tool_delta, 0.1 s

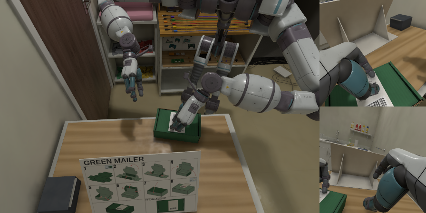R -95 617 537, 23 78 -58, -24 -53 -81, 38, tips 21 18 153, 21 98 154, 9 54 93. L 71 720 456, -40 91 13, 30 0 95, 9, tips 21 -38 153, 23 -78 155, 9 -55 93. Base. Camera 818, 1 79 61, 100 -1 0

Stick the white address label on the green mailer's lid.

R500501500t500500500i500500500m500500500 L511501469500500500509t500507500i499492500m500500500 B500500500
